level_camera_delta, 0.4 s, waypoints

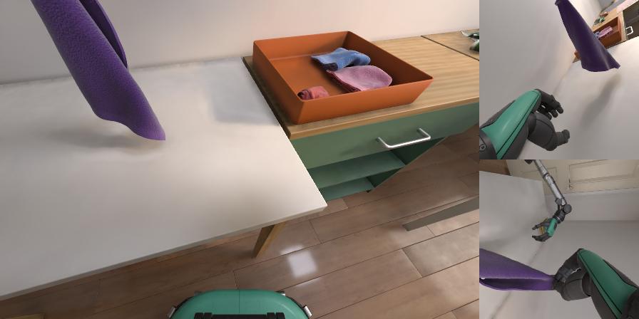R -214 -66 277, -29 66 69, -94 -8 -32, 0, tips 16 40 124, 16 57 126, 4 52 126, -13 48 122, -27 50 109. L -475 135 236, 16 96 22, -53 27 -80, 34, tips 15 -23 124, 21 -71 126, 4 -71 125, -13 -72 122, -27 -74 109. Base. Head 0 32. Camera 1086, 0 81 59, 100 0 0

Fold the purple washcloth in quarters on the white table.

R455505475494495503500t503534482i504480491m501489494 L465502495491489506501t500500500i500500500m500500500r500500500l500500500 B500500500
